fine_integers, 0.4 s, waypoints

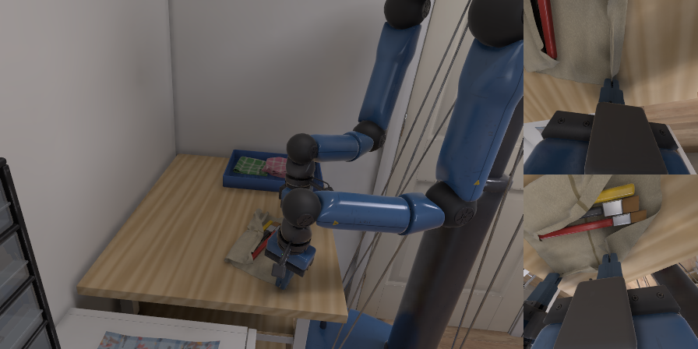R 355 59 51, -1 8 -100, -50 -86 -6, 2. L 392 226 20, 6 -16 -99, -84 52 -13, 2. Base. Camera 480 828 583, -3 -90 -44, -100 0 6
35504,5883,5098,-29619,8006,528,199,39240,22646,1956,14978,-27176,2630,204,0,0,0

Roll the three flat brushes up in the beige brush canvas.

34477,5479,5287,-28898,10691,991,311,39235,22645,1956,14982,-27176,2636,295,-14,-1,0
